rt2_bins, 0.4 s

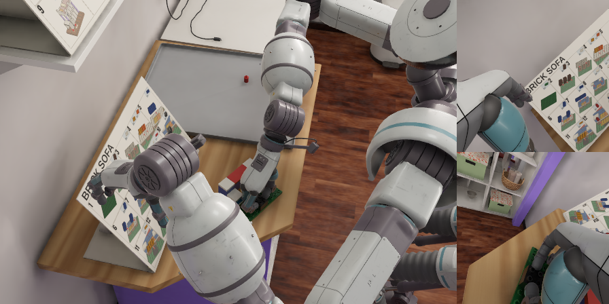R 444 279 20, -2 -1 -100, 25 97 -1, 14, tips 26 33 134, 28 79 136, 9 56 79. L 578 604 303, 0 0 -100, -100 0 0, 119, tips 21 14 152, 30 -130 154, 6 -130 154. Base. Camera 107 1064 1183, 32 -58 -75, -87 -49 1

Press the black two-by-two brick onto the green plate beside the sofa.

0 128 127 119 128 128 128 255 128 128 128 128 128 128 128 128 127 128 128 128 128 128 128 0 128 128 128 128 128 128 128 128 128 128 128 128
